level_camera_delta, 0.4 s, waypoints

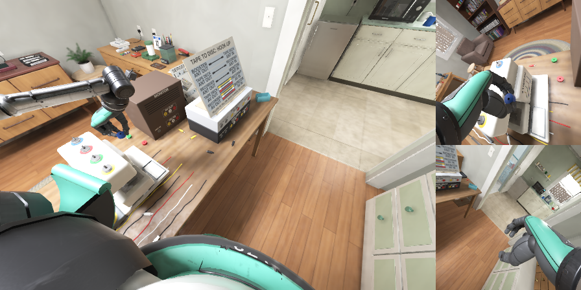R 475 99 62, 5 99 13, 33 -14 93, 44, tips 16 17 125, 24 76 125, 6 76 125, -10 40 66, -21 39 59. L -365 377 376, -1 100 -1, 100 1 1, 20, tips 16 -28 124, 24 -60 125, 6 -65 125, -10 -43 56, -22 -42 51. Base. Head 20 48. Camera 644, -1 77 64, 100 2 0

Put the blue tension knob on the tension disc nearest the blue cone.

R500501499500500500501t500500500i500500500m500500500r500500499l500500500 L420480490500500500484t500487496i499504499m500509496r500500500l500500500 B500500500 E498500
